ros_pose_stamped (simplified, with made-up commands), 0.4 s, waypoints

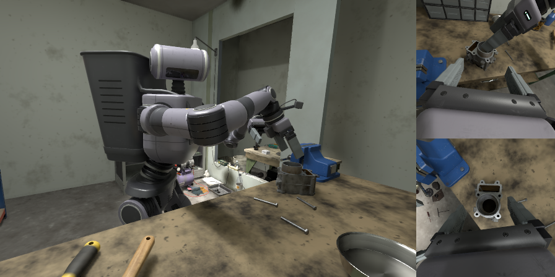R 523 -168 146, 51 16 -85, 29 -96 0, 94. L 467 -42 159, 41 -78 -47, -89 -46 0, 94. Camera 361 -907 297, -17 97 -17, 98 18 3
right_pose: {position: {x: 0.5232, y: -0.1678, z: 0.1456}, orientation: {x: -0.951, y: -0.140, z: -0.273, w: 0.043}}
right_gripper: {position: 0.0938}
left_pose: {position: {x: 0.4675, y: -0.0417, z: 0.1593}, orientation: {x: 0.733, y: -0.445, z: 0.441, w: 0.266}}
left_gripper: {position: 0.0937}

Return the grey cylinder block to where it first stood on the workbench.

right_pose: {position: {x: 0.5419, y: -0.1643, z: 0.0952}, orientation: {x: -0.951, y: -0.140, z: -0.273, w: 0.043}}
left_pose: {position: {x: 0.4679, y: -0.0423, z: 0.1598}, orientation: {x: 0.734, y: -0.445, z: 0.439, w: 0.266}}
